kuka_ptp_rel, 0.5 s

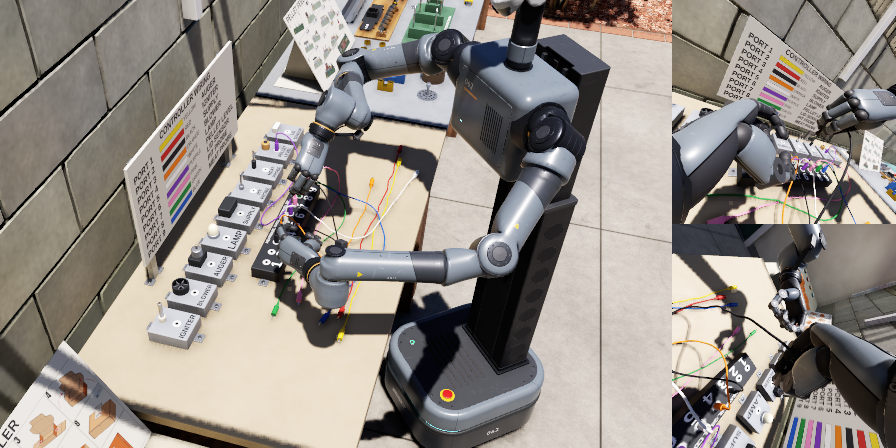R joints 44 54 -47 124 40 -68 5, 575 -86 237, 38 -24 -89, 53 85 0, 3, tips 17 35 123, 24 54 124, 6 54 124, -14 43 56. L joints 44 34 -31 66 127 -65 -10, 614 29 198, -50 -81 -30, -81 56 -15, 10, tips 17 -28 107, 26 -64 109, 6 -44 75, -13 -40 67. Torso joints 743. Base. Camera 1089 1214 1361, -32 -67 -66, -91 41 3

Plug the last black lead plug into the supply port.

R: PTP_REL {A1 -1.79, A2 6.53, A3 8.96, A4 -13.42, A5 29.36, A6 8.21, A7 -22.55}
R: GRIP(0.0)
R: SET_thumb({thumb_x -0.9, thumb_y -0.4, thumb_z -0.4})
R: SET_index({index_x 0.8, index_y 2.0, index_z 1.2})
R: SET_middle({middle_x 0.0, middle_y -0.9, middle_z -0.8})
L: PTP_REL {A1 4.05, A2 7.56, A3 -8.32, A4 8.35, A5 -14.36, A6 9.57, A7 7.99}
L: GRIP(9.9)
